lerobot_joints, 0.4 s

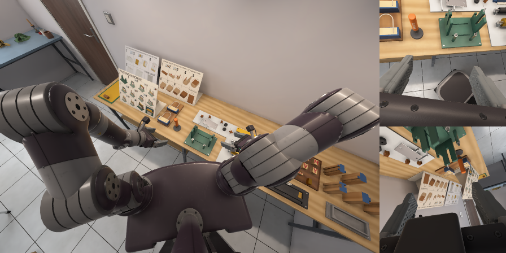R joints 70 0 54 127 79 48 6, 262 -270 299, 63 40 -67, -46 88 9, 94. L joints 10 -5 43 133 105 35 15, 326 110 321, 36 -50 -79, -80 -60 1, 94. Torso joints 881. Base. Camera 7 -10 933, 50 -7 -86, -15 -99 0
{"right_j1.pos": 70.0, "right_j2.pos": 0.2, "right_j3.pos": 53.9, "right_j4.pos": 126.8, "right_j5.pos": 78.6, "right_j6.pos": 47.9, "right_j7.pos": 5.8, "right_grip.pos": 100, "left_j1.pos": 9.9, "left_j2.pos": -5.2, "left_j3.pos": 42.8, "left_j4.pos": 133.3, "left_j5.pos": 104.6, "left_j6.pos": 34.8, "left_j7.pos": 15.3, "left_grip.pos": 100, "t1.pos": 881.0, "forward.pos": 0.0, "left.pos": 0.0, "turn_left.pos": 0.0}

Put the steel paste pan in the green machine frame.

{"right_j1.pos": 76.9, "right_j2.pos": 9.1, "right_j3.pos": 40.6, "right_j4.pos": 121.6, "right_j5.pos": 46.8, "right_j6.pos": 40.5, "right_j7.pos": 13.5, "right_grip.pos": 100, "left_j1.pos": 9.9, "left_j2.pos": -6.2, "left_j3.pos": 44.8, "left_j4.pos": 132.1, "left_j5.pos": 104.5, "left_j6.pos": 34.7, "left_j7.pos": 15.6, "left_grip.pos": 100, "t1.pos": 883.5, "forward.pos": 0.0, "left.pos": 0.1, "turn_left.pos": 0.0}
